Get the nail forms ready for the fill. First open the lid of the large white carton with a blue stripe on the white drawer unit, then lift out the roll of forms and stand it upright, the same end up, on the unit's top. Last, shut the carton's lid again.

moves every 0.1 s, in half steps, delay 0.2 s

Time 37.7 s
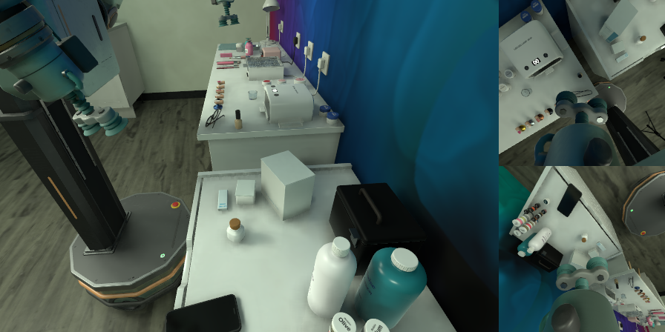C537 R448538322530593521411519542040e413439364 L480527465512599488431499428040e422449520

hold
R505504507498494498500
R513512518493482493500
R526520532486468488500
R538528544479456483500
R546534553475448482500 L500500502
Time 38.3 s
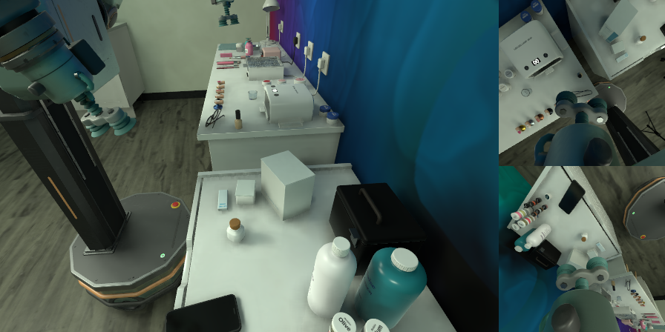C537 R450539325531593520408524532040e414439365 L480527465512599488431499428040e422449520

R548536556473444482500
R549538558472442481500
R547536559470442481500e543530549
R547536559469442483500e540532556
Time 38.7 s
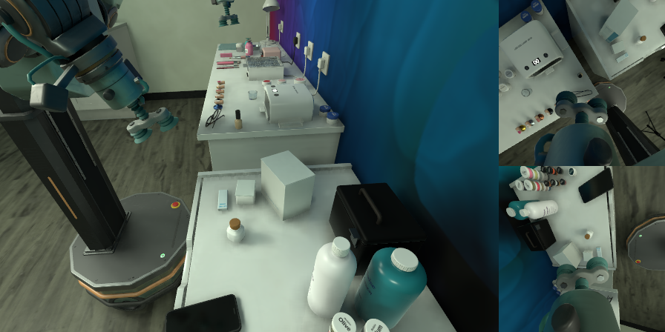C537 R460547337536592516408538489040e422443374 L481527465512599488431499428040e422449520

R549538558469442483500e538534554
R549536558469444483500e534536555
R548536556467444484500e531538560
R547536557465444484500e527542562
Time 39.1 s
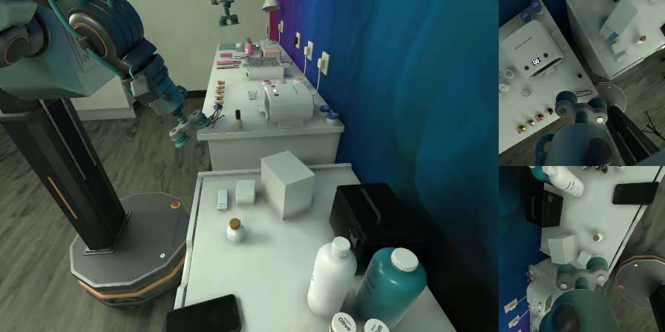C537 R470556349542590512429541442040e431450385 L481527465512599488431499428040e422449520

R547538559465444486500e519532551
R547538559465446488500e507516529
R549538558463446486500e503508516
R548538556461446487500e504508511
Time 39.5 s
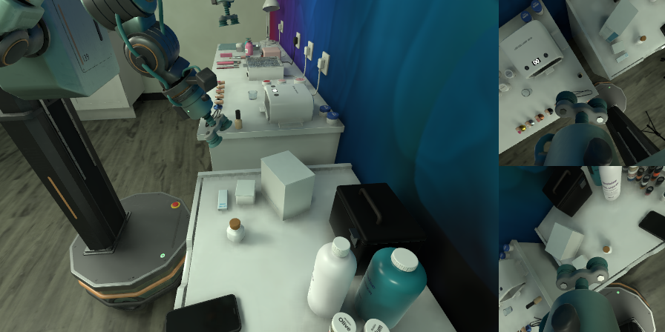C537 R481564362548588508466527410040e437458398 L481527465512599488431499428040e422449520

R546536555461448488500e506512509
R547536557459448489500e509514506
R544532553462452490500e511516504
R536526544468460493500e512516500
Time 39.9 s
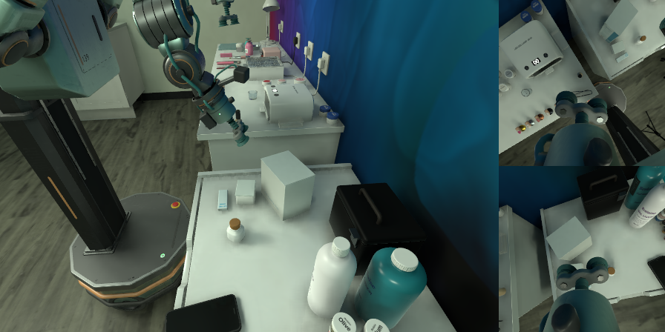C537 R492573375553584504508500400040e438460401 L480527465512599488431499428040e422449520

R524520532477472496500e510512496
R513512518487484496500e508508497
R505504505e504504499
hold
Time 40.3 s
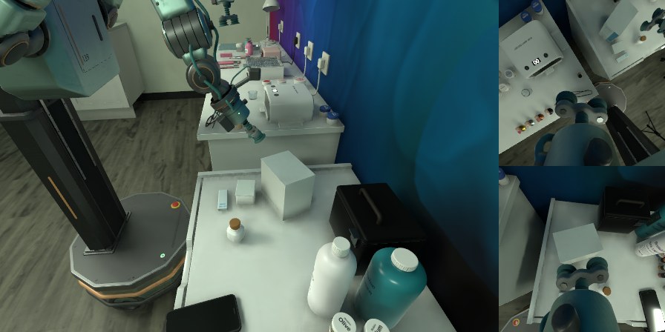C537 R499578384557582501534478408040e440463401 L481527465512599488431499428040e422449520

R500500500
hold
R504504501499500504500
R509510503500500510500
R517520503499500518500
R525530504501502526500
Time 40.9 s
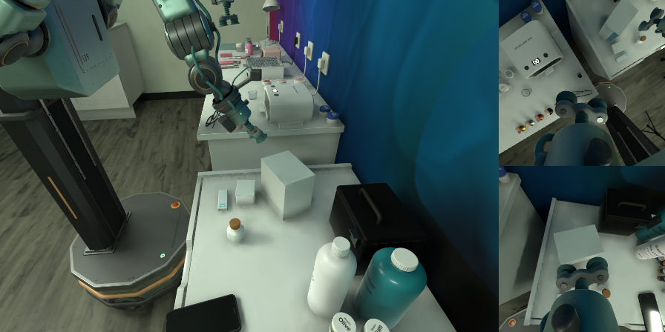C537 R499579384556583501535478409040e441464401 L480527465512599488431499428040e422449520

R530534507500502533500
R532536509500500535500
R532536509500500535500
R532536507500500536500
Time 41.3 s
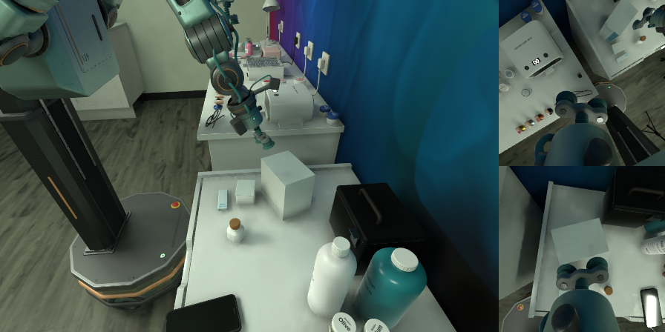C537 R504585385540592501538484409040e445469399 L480527465512599488431499428040e422449520

R530538507500500535500
R527538505499502531500
R521540504500502524500
R515544503501500516500
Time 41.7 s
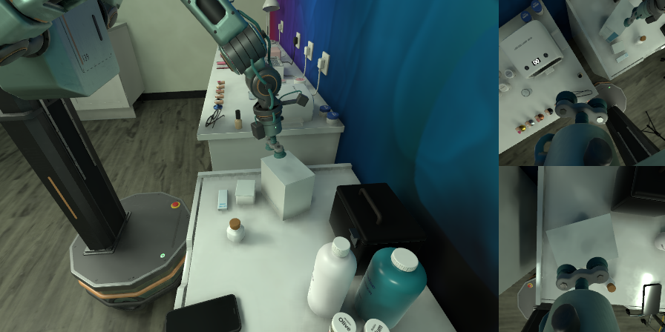C537 R511593387514599500540495409040e452482395 L480527465512599488431499428040e422449520

R507542503499500508500
R502536502
R500522500500500500500
R500510500
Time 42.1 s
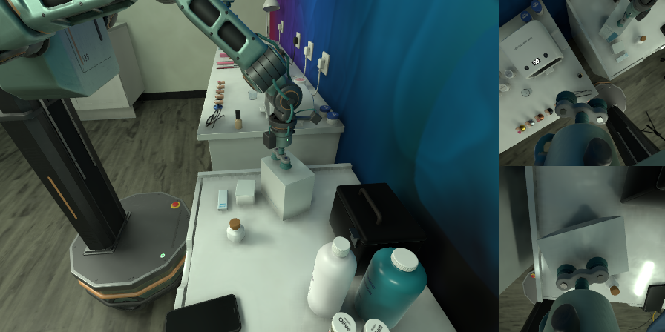C537 R515602388500600500540500408040e457495392 L481527465512599488431499428040e422449520

hold
hold
R500500500500500500460
hold
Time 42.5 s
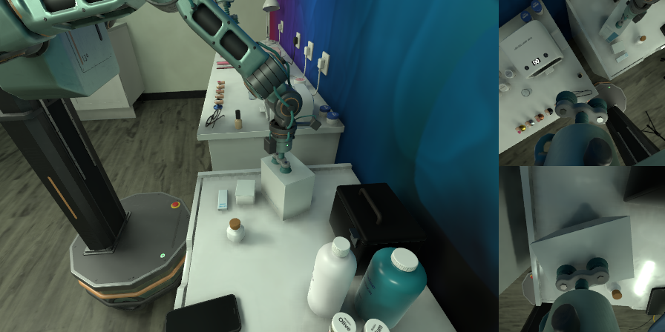C537 R515605388500600500540500408040e457498391 L480527465512599488431499428040e422449520

hold
hold
hold
hold
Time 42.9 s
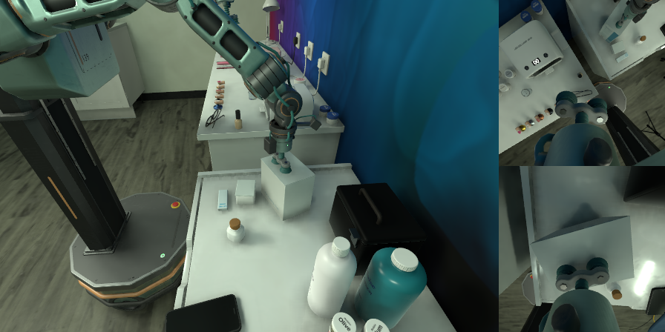C537 R515605388500600500540500408000e457498391 L480527465512599488431499428040e422449520

hold
hold
hold
R500496500499500504500
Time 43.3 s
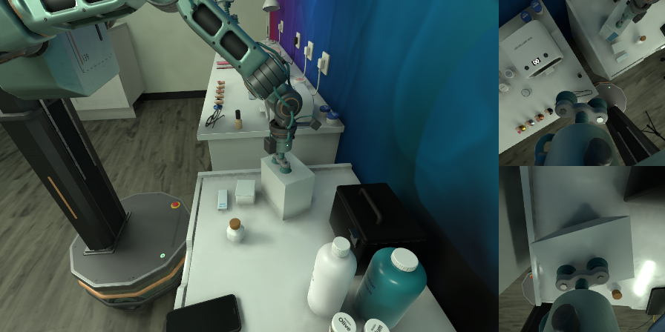C537 R515606388500600500540500408000e457498391 L480527465512599488431499428040e422449520

R500494500495500509500
R500492500492500514500
R500488500491500520500
R502486500490500524500
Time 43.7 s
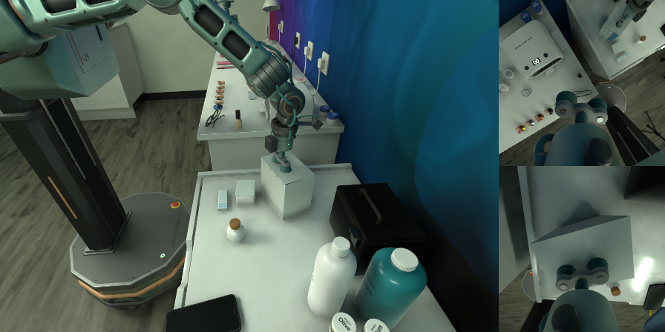C537 R515605388495600498540500408000e457499392 L480527465512599488431499428040e422449520

R504486501488500526500
R504484501488500526500
R504484501488500526500
R504488501490500524500
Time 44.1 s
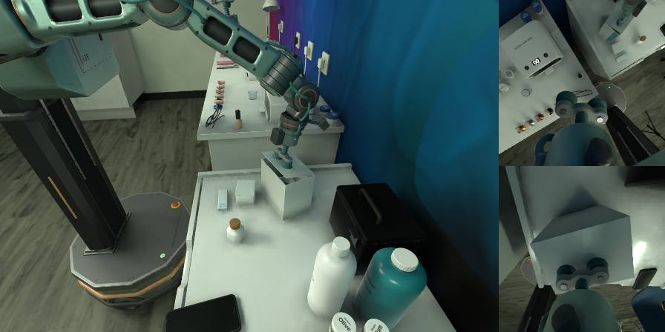C537 R516602388476597489540500408000e458506391 L480527465512599488431499428040e422449520

R502492502493500517500
R500496500495500509500
hold
hold
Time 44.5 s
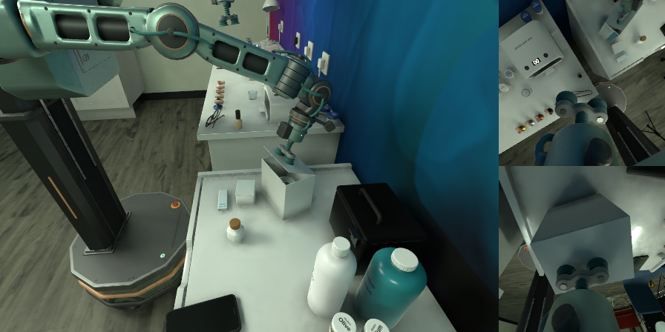C537 R516599389462591483540500408000e459520390 L481527465512599488431499428040e422449520

hold
R498502500500500500530
hold
hold
hold
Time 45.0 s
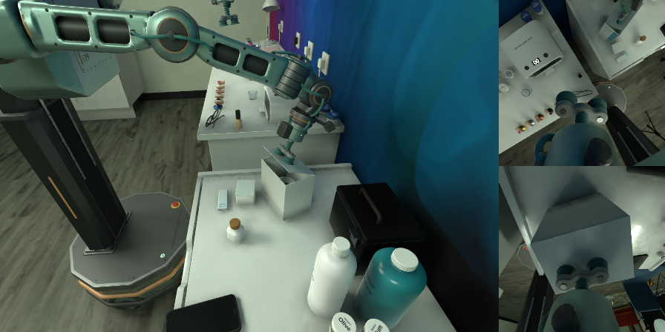C537 R516599389462591482540499408000e459521390 L481527465512599488431499428040e422449520

R500500500
hold
R500498500502500498500
R495490497505498493500
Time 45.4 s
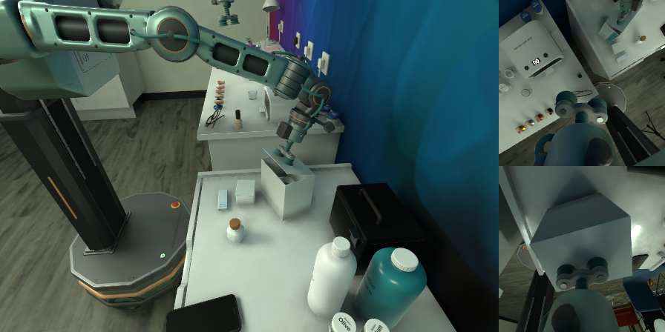C537 R516599389461591483540499408040e459521390 L481527465512599488431499428040e422449520

R489482494508498486500
R483472493510500478500
R476466490513500469500
R471474485515500467500
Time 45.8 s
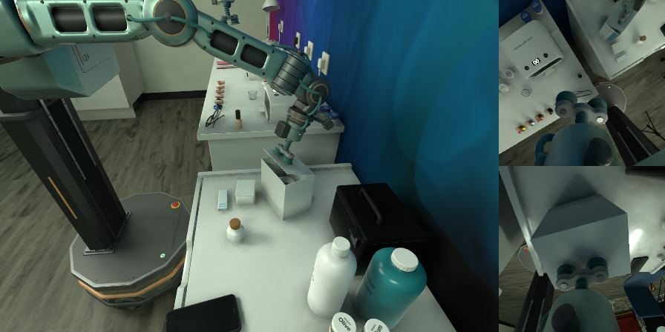C537 R515598388466593485541500409040e459511391 L481527465511599488431499428040e422449520

R466486482516500467500
R464498480516500467500
R466504480515500467500
R470508481514500465500
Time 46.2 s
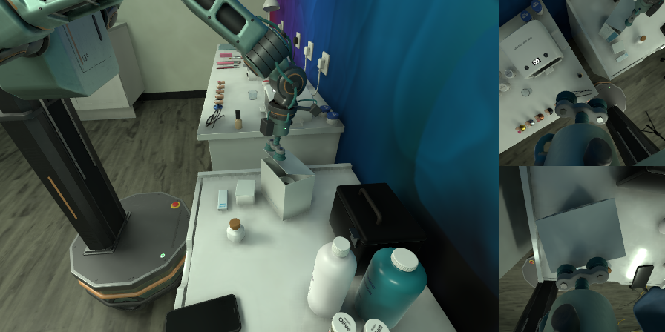C537 R509592385490599496541500409040e454487393 L480527465512599488431499428040e422449520

R475512484514500465500
R483518487515500467500
R490526490516500467500
R497528494516500467500
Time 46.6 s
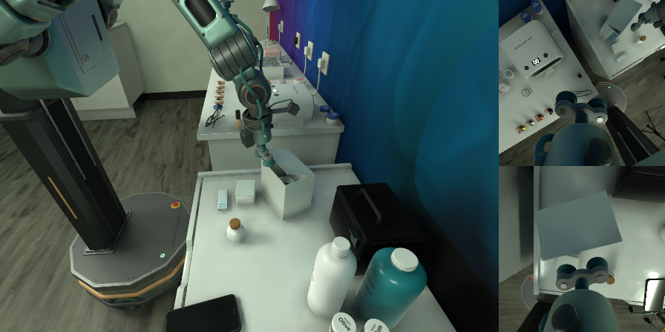C537 R502594381516598507541500409040e451478390 L480527465512599488431499428040e422449520

R504526497513500469500
R513522502512500474500e512530476
R519516507508500478500
R528510511507500483500
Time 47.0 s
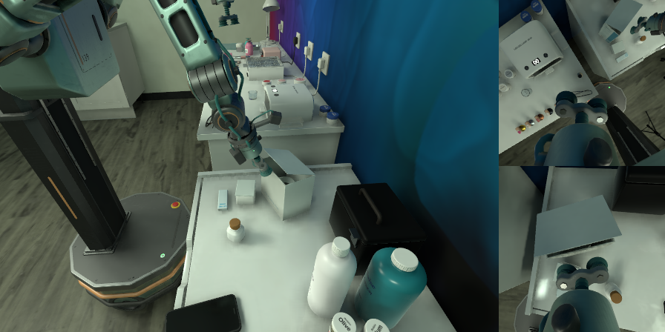C537 R502600379540590518541500409040e453481382 L481527465512599488431499428040e422449520

R535502516506500489500
R535482514503500493500
R531464513
R533452516
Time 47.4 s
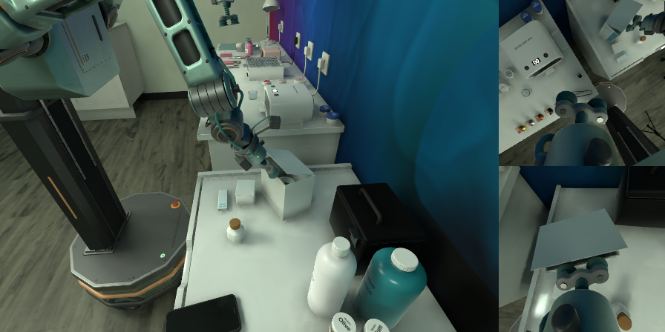C537 R508602382551583523541500409040e454486380 L481527465512599488431499428040e422449520

R540452519
R549460522
R555470523498500502500
R557480525495500509500
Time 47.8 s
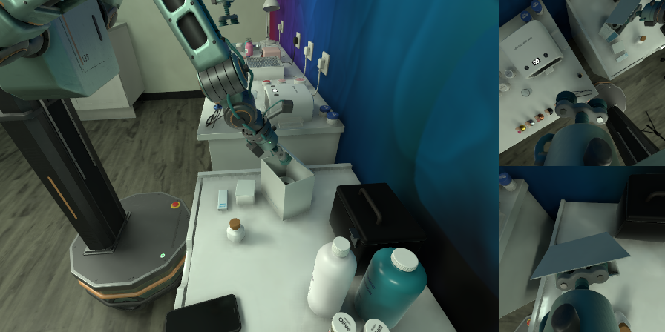C537 R515593385552582523541500409040e453481382 L480527465512599488431499428040e422449520

R555488527494500513500
R551496524494500511500
R540502517495500509500
R520504509
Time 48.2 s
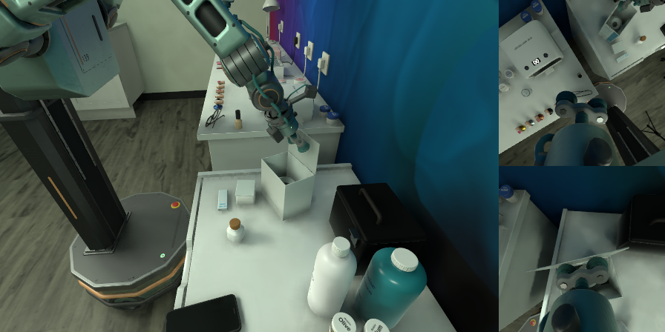C537 R528588391547586521541500409040e453483386 L481527465512599488431499428040e422449520

hold
R500500500500500500500
hold
hold
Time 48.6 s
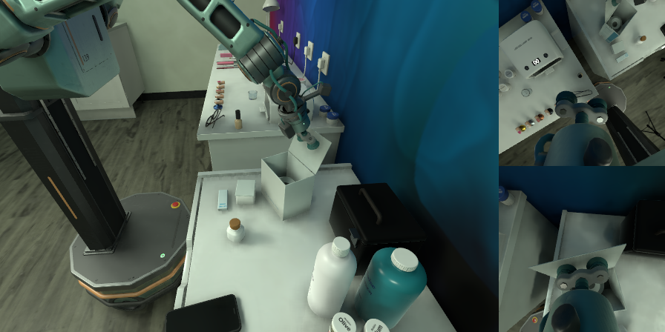C537 R533589393543588519541500409040e455487387 L481527465512599488431499428040e422449520

R496502499498494502500
R491502495494488503500
R487504494491480506500
R485506495489474508500
